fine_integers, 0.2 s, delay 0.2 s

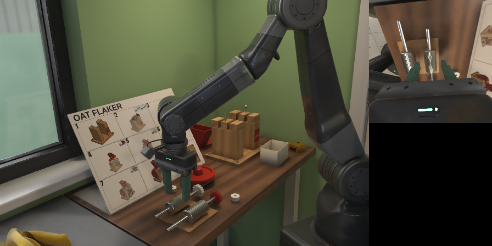R 287 381 59, 1 0 -100, 92 38 1, 54. Base. Camera -449 699 503, 86 -41 -30, -44 -90 -5
28707,38053,5903,17456,26079,76,5447,0,0,0

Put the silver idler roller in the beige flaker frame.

28725,37976,2592,17454,26082,96,5447,18,-6,0
